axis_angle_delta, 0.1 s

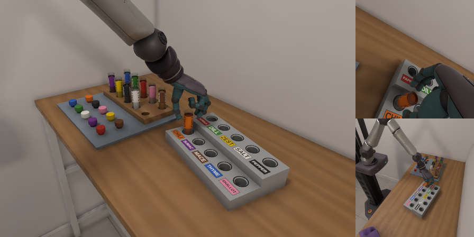R 629 39 93, -1 0 -100, 95 -31 0, 44, tips 15 17 124, 24 76 125, 6 76 125, -10 40 62, -21 39 56. Base. Camera 184 -438 435, 57 67 -48, 77 -64 2

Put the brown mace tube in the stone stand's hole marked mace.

position: 0.1 0.0 1.9; gripper: 4.5; thumb: 0.0 -0.1 0.0; index: 0.0 0.1 0.0; middle: 0.1 0.0 0.0; ring: 0.0 0.0 0.1; little: 0.0 0.0 0.2
